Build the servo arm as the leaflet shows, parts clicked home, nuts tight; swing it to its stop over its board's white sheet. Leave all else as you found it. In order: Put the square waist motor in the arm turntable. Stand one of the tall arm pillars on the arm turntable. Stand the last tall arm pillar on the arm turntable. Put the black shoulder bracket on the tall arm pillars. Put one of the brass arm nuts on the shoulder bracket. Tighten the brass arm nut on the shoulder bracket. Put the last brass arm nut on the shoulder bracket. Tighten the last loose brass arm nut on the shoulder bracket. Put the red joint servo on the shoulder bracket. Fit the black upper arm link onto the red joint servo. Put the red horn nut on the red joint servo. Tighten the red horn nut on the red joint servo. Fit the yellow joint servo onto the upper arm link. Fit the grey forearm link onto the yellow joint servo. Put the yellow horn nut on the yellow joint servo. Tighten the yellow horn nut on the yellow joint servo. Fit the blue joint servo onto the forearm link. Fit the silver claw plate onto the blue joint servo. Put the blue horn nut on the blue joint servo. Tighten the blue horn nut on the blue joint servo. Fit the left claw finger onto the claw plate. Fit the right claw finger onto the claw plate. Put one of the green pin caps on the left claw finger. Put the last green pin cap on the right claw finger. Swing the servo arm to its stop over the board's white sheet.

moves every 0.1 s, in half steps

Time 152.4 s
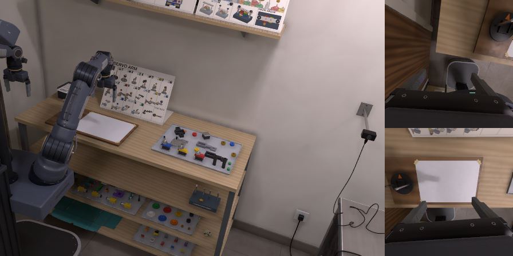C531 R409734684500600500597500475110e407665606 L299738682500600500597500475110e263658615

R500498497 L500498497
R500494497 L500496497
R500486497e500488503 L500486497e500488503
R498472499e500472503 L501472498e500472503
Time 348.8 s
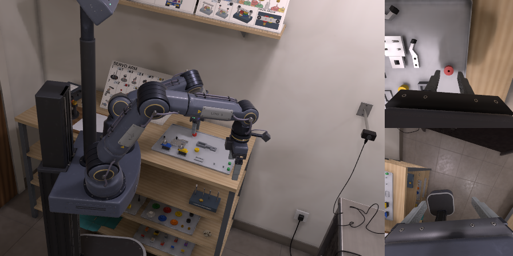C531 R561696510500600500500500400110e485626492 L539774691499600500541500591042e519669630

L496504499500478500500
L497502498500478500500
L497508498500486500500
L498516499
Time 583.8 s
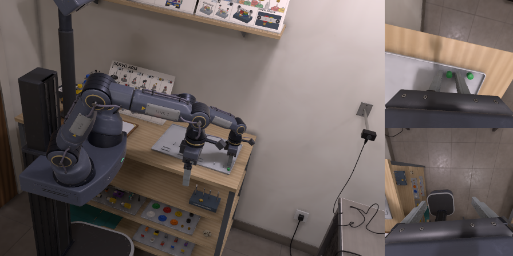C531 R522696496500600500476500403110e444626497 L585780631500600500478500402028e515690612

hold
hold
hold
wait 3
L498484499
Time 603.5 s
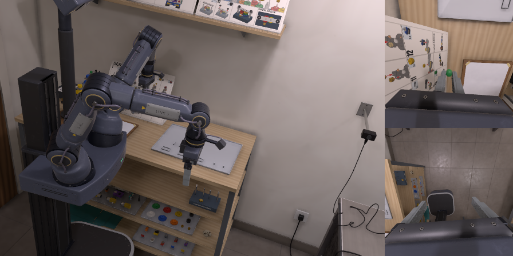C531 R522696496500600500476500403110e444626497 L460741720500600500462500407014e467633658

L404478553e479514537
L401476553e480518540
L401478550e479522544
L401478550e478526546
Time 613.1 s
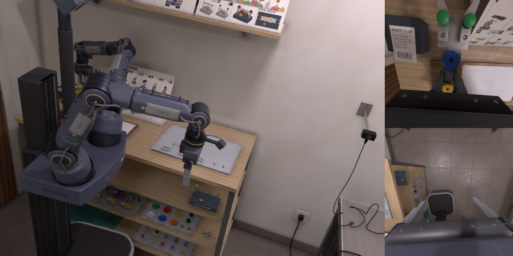C531 R522696496500600500476500403110e444626497 L369743735500600500593501462023e434665696

hold
hold
L498498499501500498492
hold
hold
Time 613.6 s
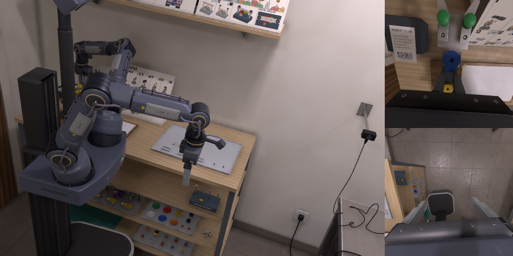C531 R522696496500600500476500403110e444626497 L369743735500600500593500463017e434665696

L506498495500508500500
L516498489500516500500e518494496
L525498484500526500500
L534498478498536499500
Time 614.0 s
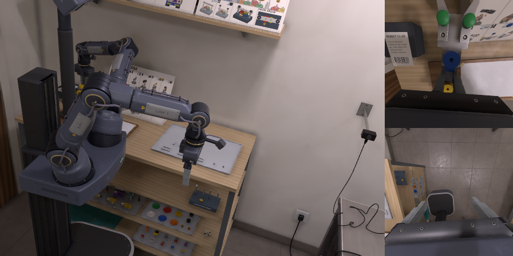C531 R522696496500600500476500403110e444626497 L372743734499600501588501453017e437663695

L536498472498540499500
L535498471500540500500
L532498469498538499500
L530498467498538499500
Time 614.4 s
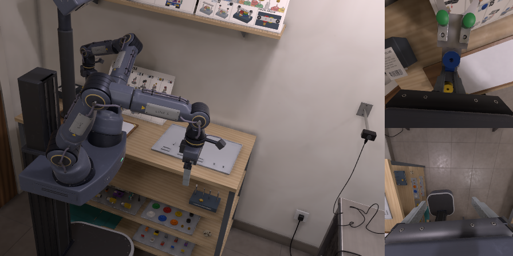C531 R522696496500600500476500403110e444626497 L381743727500600501568501426017e442656690

L527498465498538499500
L525498461498538499500
L522498461500538500500e514474478
L519498459498538499500
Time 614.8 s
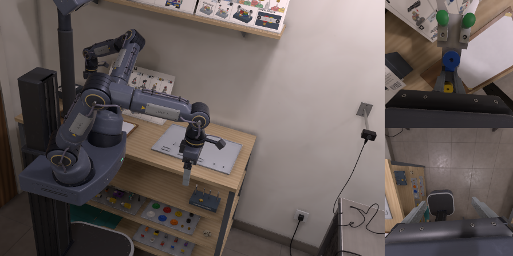C531 R522696496500600500476500403110e444626497 L386743719500600501544501410017e446649685

L516498457498538499500
L513498457500538500500
L510498457498536499500
L507498455498536499500
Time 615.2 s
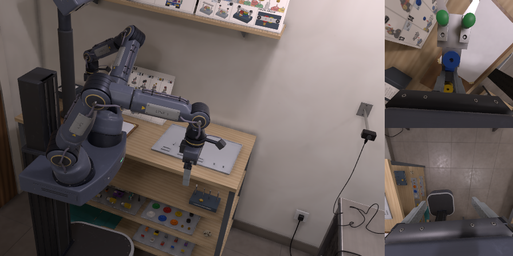C531 R522696496500600500476500403110e444626497 L389743712500600501520501402017e446642679

L504498455498538499500
L501498453498538499500
L497498455500536500500
L496498456500536500500
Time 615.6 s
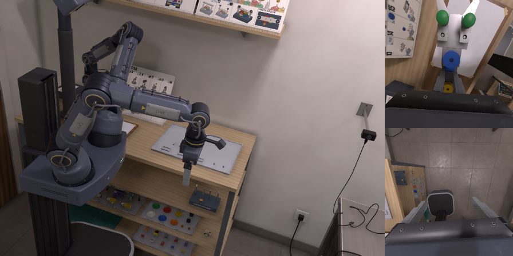C531 R522696496500600500476500403110e444626497 L389743702500600501492501400017e444636674

L494498462498530499500
L493498472498520499500
L494498478498516499500e485486486
L493498480498516499500e478484483
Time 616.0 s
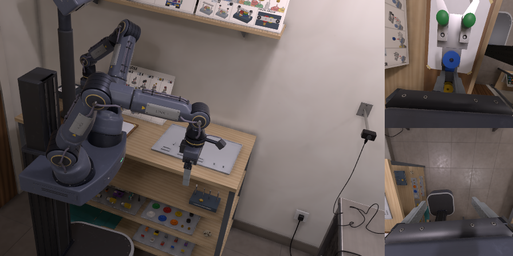C531 R522696496500600500476500403110e444626497 L388743696500600500472501404017e441633671

L495500481498514499500e476482482
L495498486500510500500e478484483
L496498489498506499500e481488485
L496498492498504499500e486492489
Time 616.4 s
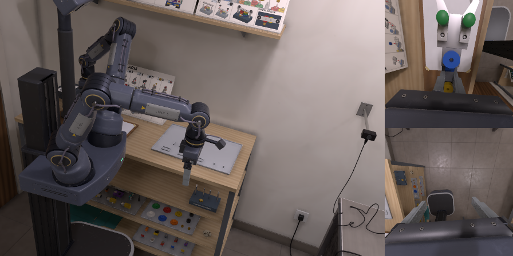C531 R522696496500600500476500403110e444626497 L387743694501600500465501406017e436630667

Le492494494
hold
hold
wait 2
L498498496499500502514
